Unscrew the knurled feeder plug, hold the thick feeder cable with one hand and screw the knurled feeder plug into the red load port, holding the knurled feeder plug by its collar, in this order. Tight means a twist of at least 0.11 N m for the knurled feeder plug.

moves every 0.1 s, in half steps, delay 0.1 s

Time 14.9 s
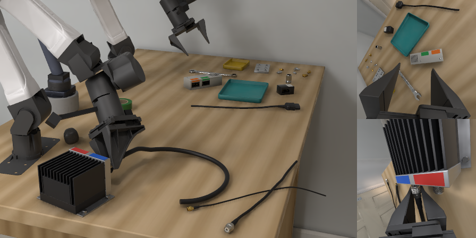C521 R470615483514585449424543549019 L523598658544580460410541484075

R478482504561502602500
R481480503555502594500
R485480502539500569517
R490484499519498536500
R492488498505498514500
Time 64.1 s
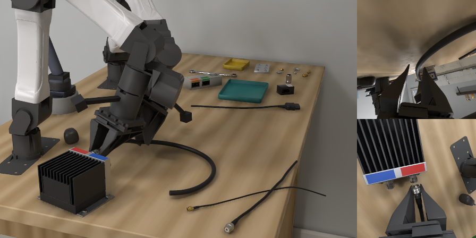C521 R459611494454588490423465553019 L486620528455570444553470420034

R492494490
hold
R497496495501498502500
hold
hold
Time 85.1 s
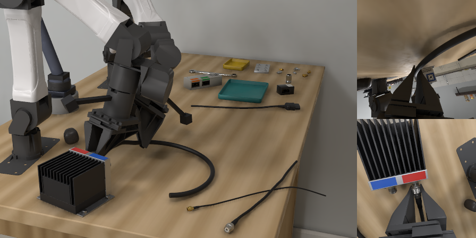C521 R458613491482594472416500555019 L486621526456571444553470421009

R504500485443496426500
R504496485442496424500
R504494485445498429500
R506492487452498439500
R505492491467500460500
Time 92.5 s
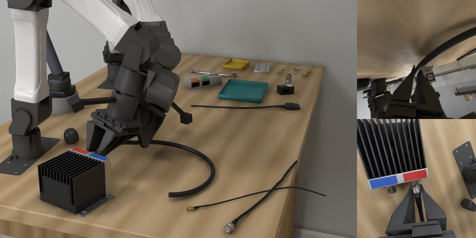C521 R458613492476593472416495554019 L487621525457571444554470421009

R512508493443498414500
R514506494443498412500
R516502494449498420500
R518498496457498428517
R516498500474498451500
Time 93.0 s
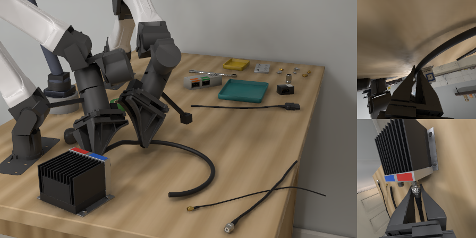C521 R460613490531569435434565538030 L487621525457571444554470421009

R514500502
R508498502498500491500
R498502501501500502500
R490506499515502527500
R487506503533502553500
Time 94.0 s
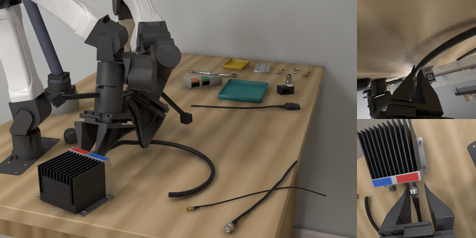C521 R457612492472593476417489554036 L487621525457571444554470421009

R499494504544502566479
R500498500528502541500
R502502499
hold
R498502501499500498500
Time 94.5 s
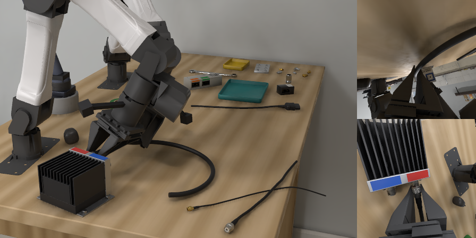C521 R457611492444583494426453549019 L487621525457571444554470421009

R502508501484500475493
R502512499468500450504
R507514498455500428500
R509514496450500418500
R514512495445498412500
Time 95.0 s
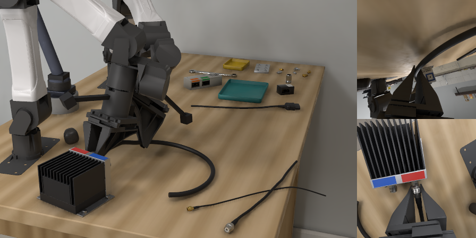C521 R458613491483593467416504554019 L487621525457571444554470421009

R516508494445498412500
R518506495450496418500
R518502496458496426517
R518502501474498451500
R514502502
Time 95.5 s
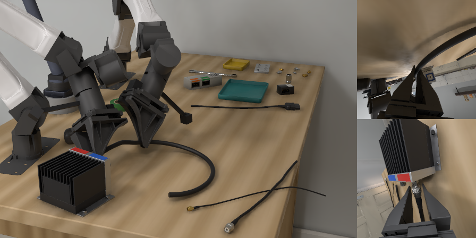C521 R460613490533567434436568537036 L487621525457571444554470421009

R506500502498500491500
R496504501503500503500
R490506499517502528500
R489504503533502553500
R492502506548502569500
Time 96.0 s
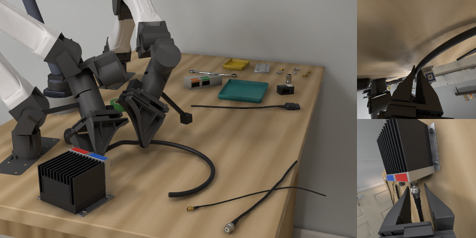C521 R460613490523577441429555544036 L486621525457571444553470421009

R492502508555502581500
R490500508557502586500
R490496508557502586500
R493494504554504577500
R497494503545502564479
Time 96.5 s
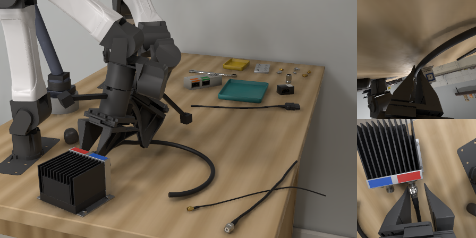C521 R457612492459590484420472553036 L487621525457571444554470421009

R500498500527502538500
hold
R493498504504502507493
R497502503499500498500
R502508501486500475500
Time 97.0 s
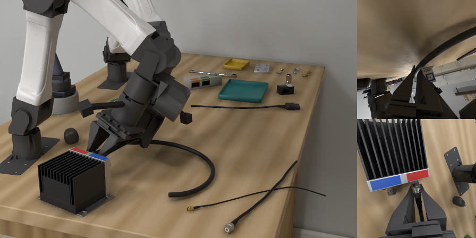C521 R457611492445583493426454549019 L486621525457571444553470421009

R502512499470500450500
R505514497455500430500
R509512496449500420500
R514510495445498412500
R514506494445498412500
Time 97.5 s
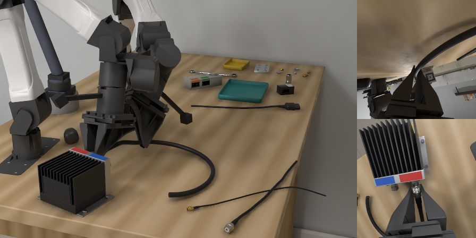C521 R458613491496591458417521552019 L486621525457571444553470421009

R518504496450496418500
R518502496457496428500
R516500500474498451500
hold
hold
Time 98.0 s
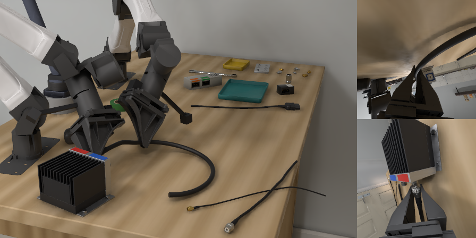C521 R459613490534566432437569535019 L486621525457571444553470421009

hold
R508504502504500495517
hold
hold
R501504502
R499506504511500513500
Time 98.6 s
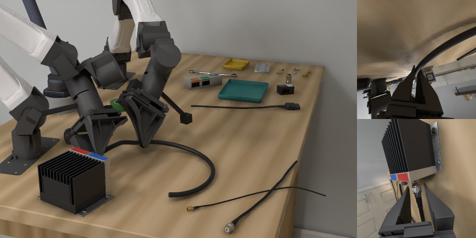C521 R461612490536565433439570536036 L486621525457571444553470421009

R493508504527502538500
R490506506543502562500
R492502506554504575500
R494500507558504582500
R494498509557502586500
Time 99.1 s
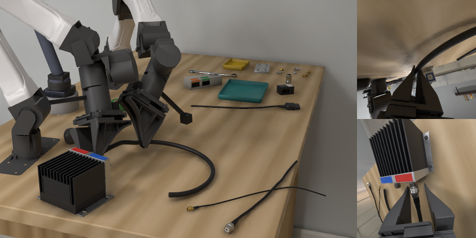C521 R459613491499590457419524553036 L486621525457571444553470421009

R494496507555502581500
R495496505550502574500
R499498502536502551479
R502500501518500526500
hold
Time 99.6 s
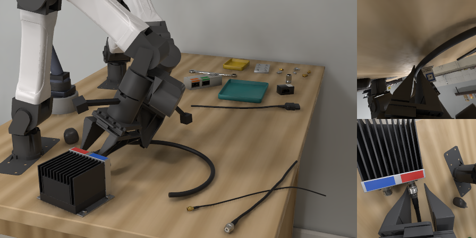C521 R458612492446584493425456549023 L486621525457571444553470421009

R495498503503502503493
R500504500493502488500
R504508499477500463500
R505510497461500438500
R507512496451500422500
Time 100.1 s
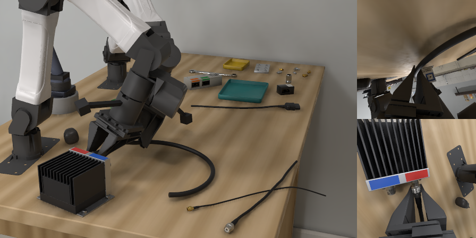C521 R458612492463591481418478553019 L486621525457571444554470421009

R510510494447500415500
R510508492443498412500
R510504492446498417500
R510502494452498425500
R509500498464498442517
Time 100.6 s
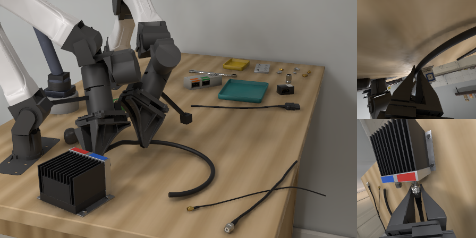C521 R459613490519579442426550544019 L486621525457571444553469421009

R508502500482500466500
hold
R498502499499500498500
R492504500508500515500
R487506501524502540500
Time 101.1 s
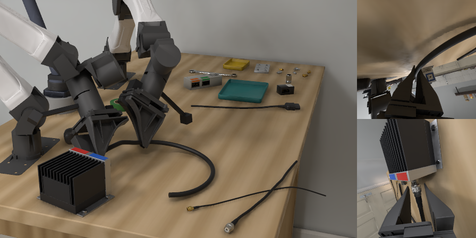C521 R461613490535566434438570537036 L486621525457571444553469421009

R491504504541504561500
R494500507552504574500
R494500509558504582500
R492498508559502587500
R492496506555502581500
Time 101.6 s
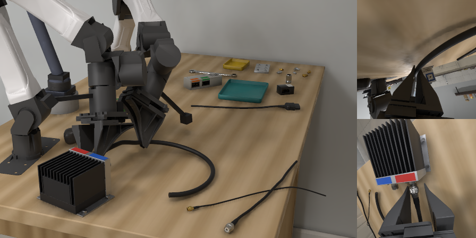C521 R458613491485593467417506555036 L486621525457571444553469421009

R496494505550502574500
R499496502536502551479
R502500499518500526500
hold
R495498503501502502493
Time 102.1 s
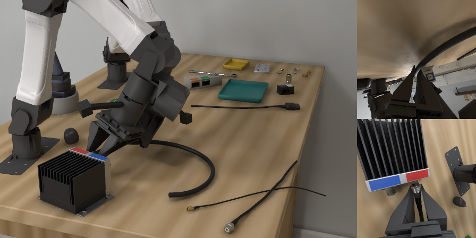C521 R458612492445583494426454549019 L486621525457571444553469421009

R499504502491502487500
R504508499477500463500
R505512497461500438500
R508512494451500422500
R512510493447500415500
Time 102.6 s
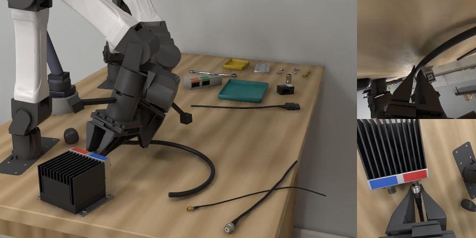C521 R458613491476593472416494554019 L487621525457571444554469421009

R512508493443498412500
R512504495446498417500
R512502495450498424500
R509500498466498443517
R508502500484498467500
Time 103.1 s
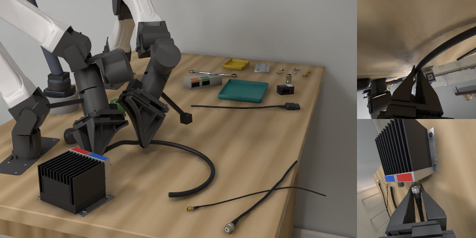C521 R459613489530569434434565538021 L486621525457571444553469421009

hold
hold
R494504500508502515500
R489506503524504540500
R490504506541504563500
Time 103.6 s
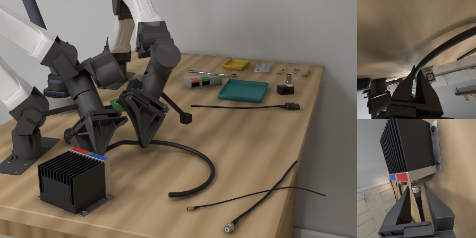C521 R460613490531570436434565539036 L487621525457571444554469421009

R492500506554504575500
R492500506558502582500
R492498506559502587500
R494496507555502581500
R496494505548502573500
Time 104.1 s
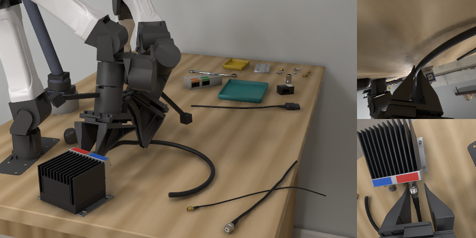C521 R458612492471593476417488554036 L486621525457571444553469421009

R499496502536502551479
R502500499520502526500
hold
hold
hold
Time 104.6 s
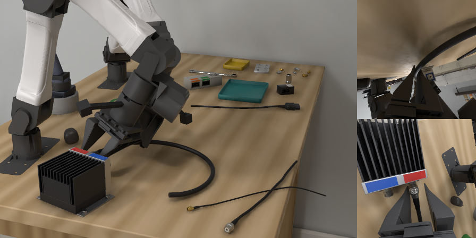C521 R456611492443582495427452549036 L486621525457571444553469421009

hold
hold
R501502502500500500493
R502504501491500487500
R502508499477500463500
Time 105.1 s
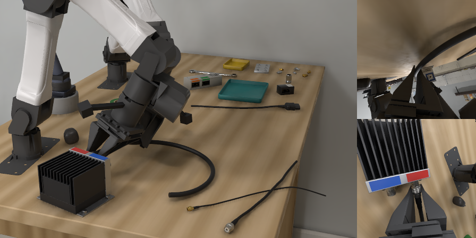C521 R457611492446584493425456549019 L486621525457571444553469421009

R505512497461500438500
R508512494451500422500
R510510492446498417500
R512508493443498412500
R512504493444498416500
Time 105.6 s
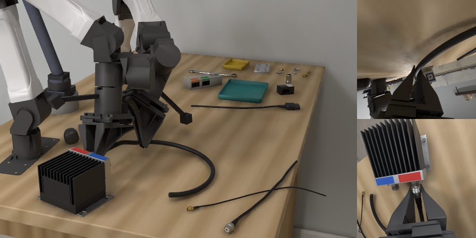C521 R458613490503589454419529550019 L486621525457571444553469421009

R512502495450498424500
R509502496464498442500
R508502500484498467500
hold
R505504504502500494500
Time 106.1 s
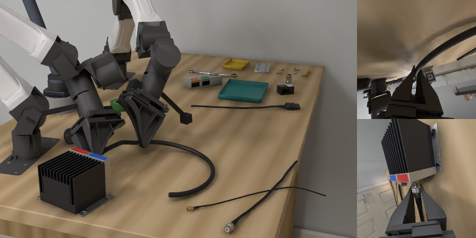C521 R460613489534566433437569536019 L486621525457571444553469421009

hold
hold
R496506501502500501517
hold
hold
hold
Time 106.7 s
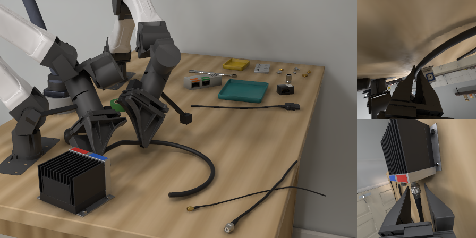C521 R460613490535566433438570536036 L486621525457571444553469421009

R497504503511502513500
R496506505527502536500
R496504505542504559500
R495502505553504572500
R492500506558504582500
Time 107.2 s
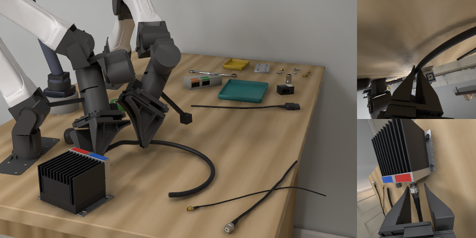C521 R459613491506588452420533551036 L486621525457571444553469421009

R490498508558502584500
R492496506555502581500
R495494505550502574500
R499496502537502554479
R502500501518500526500
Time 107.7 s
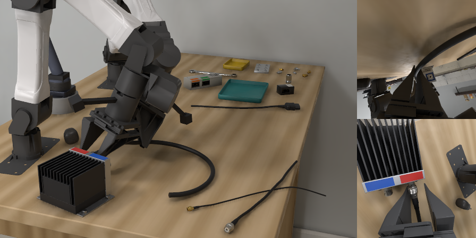C521 R458612492448585492424459550021 L486621525457571444553469421009

hold
R495500503503502505493
R500506500495502488500
R502510499479500463500
R503512497461500438500
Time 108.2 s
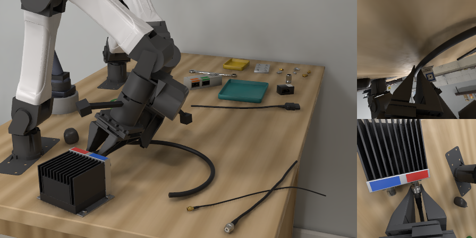C521 R457612492453587488422465551019 L486621525457571444553469421009

R508514494451500422500
R512512493446498417500
R514508494443498412500
R516506494445498414500
R518502495451496422500
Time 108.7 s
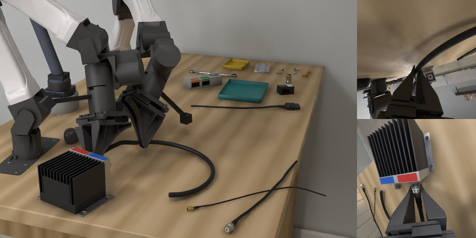C521 R459613490519579442426551544019 L486621525457571444553469421009

R517502498465496439517
R514502502483498464500
hold
hold
R496504499508500515500
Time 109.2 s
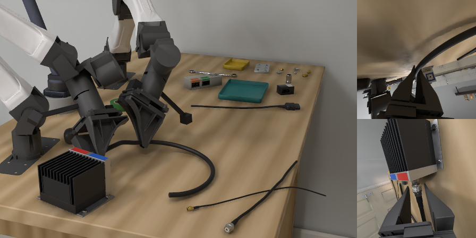C521 R461613490536566434439571537036 L486621525457571444553469421009

R489506501526502540500
R489504503543502564500
R490502506552504576500
R490500508558502584500
R490498508559502587500
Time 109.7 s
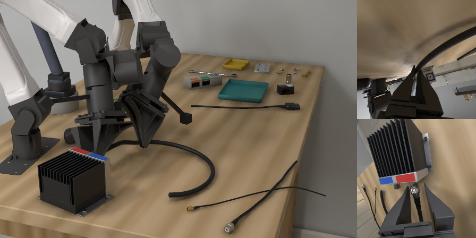C521 R458613491493592461417516554036 L486621525457571444553469421009

R493494504556502582500
R497494503548502573500
R499496502535502553479
R502500501518500526500
hold
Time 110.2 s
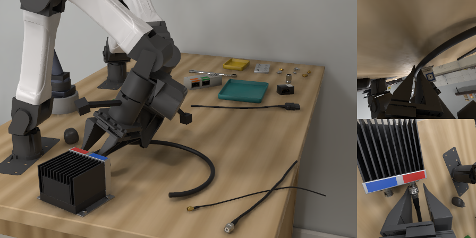C521 R458612492445583494426455549020 L486621525457571444553469421009

R495500503501502502493
R500504500493500488500
R504510499477500463500
R505512497461500438500
R509514496451500422500
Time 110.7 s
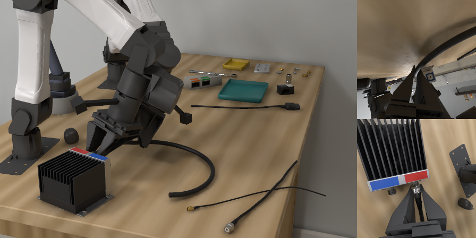C521 R457612491469592477417486554019 L486621525457571444553469421009

R512512493445498414500
R514508494443498412500
R516504494447496415500
R518502496451496420500
R517500498464498441517
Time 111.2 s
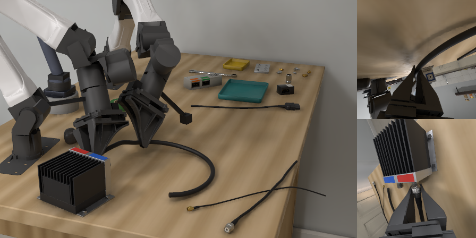C521 R459613490524575439429557541019 L486621525457570444553469421009

R516500502483498464500
hold
hold
R494504500511502513500
R487508501526502540500
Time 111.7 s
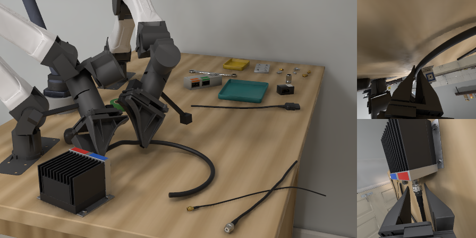C521 R460613490532570436435565540036 L486621525457570443553469421009

R487506503541502563500
R490502506552504576500
R490500508558504584500
R492498506559502587500
R493496504556502582500
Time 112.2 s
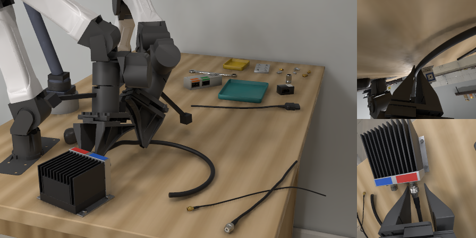C521 R458613491478593471416497555036 L486621525457570444553469421009

R495494503548502573500
R499496502535502553479
R502500501518500526500
hold
R497498503501500502493
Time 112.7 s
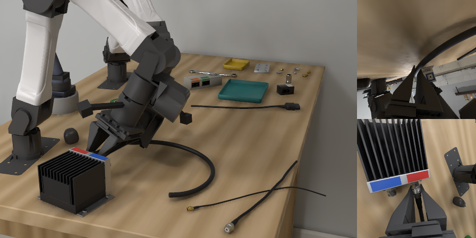C521 R457611492444583494426454549019 L486621525457570443553469421009

R502504501493500488500
R502510499477502463500
R505512497461500438500
R509514496451500422500
R512512495447498415500
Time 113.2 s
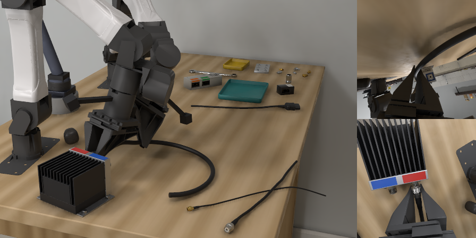C521 R458613491483593467416503554019 L486621525457570444553469421009

R514508494445498412500
R516506494447496415500
R518502496451496420500
R515502498465498439500
R514502502485498465500
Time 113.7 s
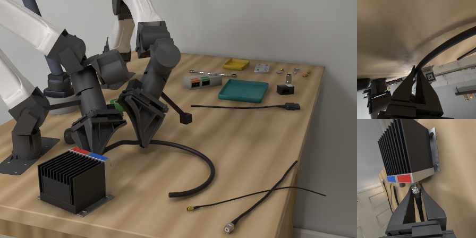C521 R459613489532567433435567536019 L486621525457570443553469421009

hold
hold
R508504502504500495517
hold
hold
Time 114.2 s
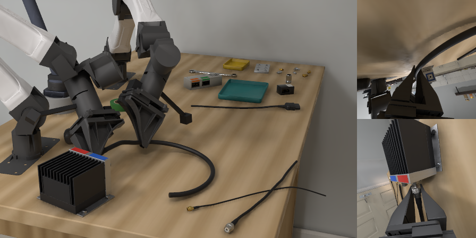C521 R460613489536565433439571536036 L486621525457570443553469421009

hold
R501506502505500504500
R495508503520500526500
R491506504536502551500
R494502507549504569500
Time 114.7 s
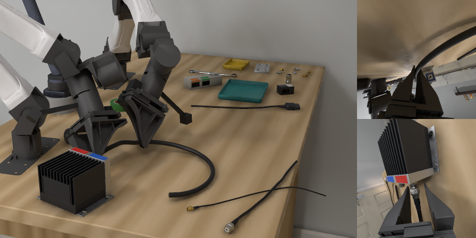C521 R459613490523577441428554544036 L486621525457570443553469421009

R495500509555504579500
R494500509558502584500
R492496508558502584500
R495494505552502576500
R498494501543502564479
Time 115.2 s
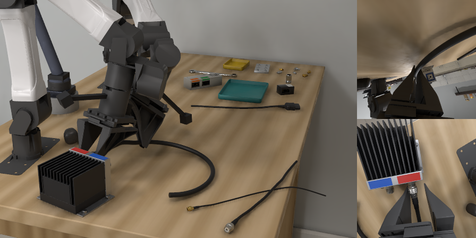C521 R457612492454588487421467552034 L486621525457570443553469421009

R502498501527502538500
hold
R493500504504502507493
R497502503501502498500
R501510502486502475500
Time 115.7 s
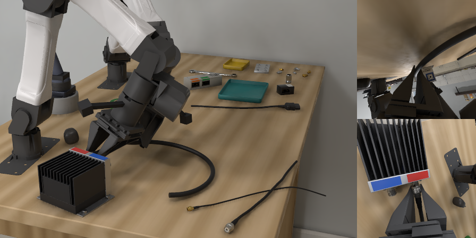C521 R457611492446584492425456549019 L486621525457570443553469421009

R504512499470500450500
R505514497455500428500
R510514494448500417500
R512512493445498412500
R512508493445498414500
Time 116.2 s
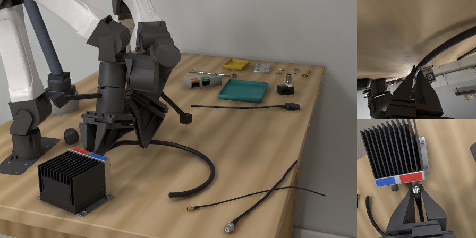C521 R458613490502589454419529550019 L486621525457570443553469421009

R512504493447498419500
R514502495457496430517
R513502499475498454500
hold
R504498501498500493500
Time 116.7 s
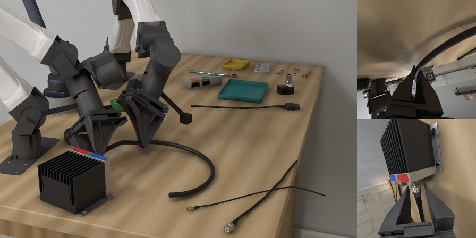C521 R460613490535567434437569537036 L486621525457570443553469421009

R496502499501500502500
R492504500516502525500
R491506504534502551500
R494500507548504569500
R494500509557502580500
